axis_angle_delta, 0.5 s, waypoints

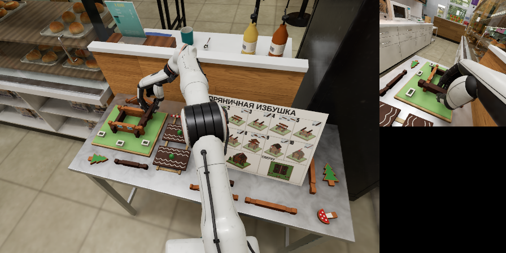R 711 268 132, -30 19 -94, 30 95 10, 11, tips 22 50 176, 33 84 177, 9 82 177, -15 61 79, -31 59 72. Base. Camera 60 41 837, 60 6 -80, -2 -100 -9

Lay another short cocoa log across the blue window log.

position: 0.5 5.9 -1.8; rotation: 0.78 -0.59 -0.23 0.7; gripper: 0.0; thumb: 0.1 1.1 -0.3; index: -0.1 -0.5 -0.2; middle: 0.0 -0.5 -0.3; ring: 0.0 0.1 0.0; little: 0.1 0.0 0.0
base: 0.0 0.0 0.0
